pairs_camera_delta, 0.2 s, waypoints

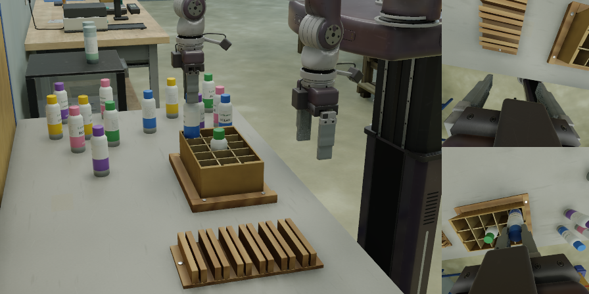R -75 -128 1475, 0 93 36, -25 -35 90, 27. L 185 -7 1169, 0 93 37, -26 -36 90, 94. Base. Camera 625, 0 -93 -37

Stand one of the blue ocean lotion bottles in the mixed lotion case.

R: position x=+0 y=+28 z=+11 rotation rx=+0.6 ry=-0.1 rz=+0.2 grip=-25 | L: position x=+0 y=+0 z=+0 rotation rx=+0.0 ry=+0.0 rz=+0.1 | base forward=+0 left=+0 turn_left=-0.1
